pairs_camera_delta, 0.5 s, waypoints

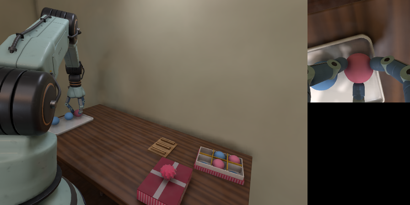R -448 48 965, -8 94 34, 96 -2 28, 36, tips 0 -26 147, 22 13 147, -22 13 147. Base. Camera 435, 7 -94 -33

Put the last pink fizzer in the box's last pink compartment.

position x=+1 y=-11 z=-4 grip=-17 thumb thumb_x=+0 thumb_y=+9 thumb_z=-4 index index_x=-13 index_y=-7 index_z=-6 middle middle_x=+12 middle_y=-7 middle_z=-6 | base forward=+0 left=+0 turn_left=+0.0
